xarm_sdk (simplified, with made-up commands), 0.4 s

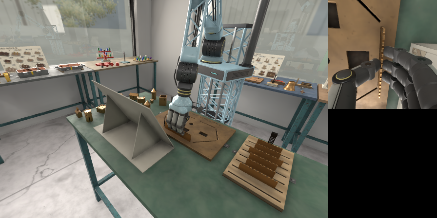R 562 317 56, 8 2 -100, 95 29 8, 0, tips 0 -14 176, 30 9 178, 0 8 178, -30 8 178. Base. Camera 948 793 483, -46 -75 -47, -86 51 3
arm.set_servo_cartesian([561.7, 317.0, 55.9, 175.5, 0.1, 106.9])
arm.set_gripper_position(0)
arm.move_thumb(0.0, -14.0, 175.7)
arm.move_index(30.3, 8.7, 178.0)
arm.move_middle(0.0, 8.3, 177.9)
arm.move_ring(-30.3, 7.8, 177.8)
base.move(0.0, 0.0, 0.0)

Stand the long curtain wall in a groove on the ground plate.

arm.set_servo_cartesian([561.4, 317.3, 51.3, 175.5, 0.1, 106.9])
arm.set_gripper_position(3)
arm.move_thumb(0.0, -2.4, 170.4)
arm.move_index(30.3, 3.1, 175.7)
arm.move_middle(0.0, 1.7, 174.9)
arm.move_ring(-30.3, 0.5, 174.4)
base.move(0.2, 0.0, 0.0)
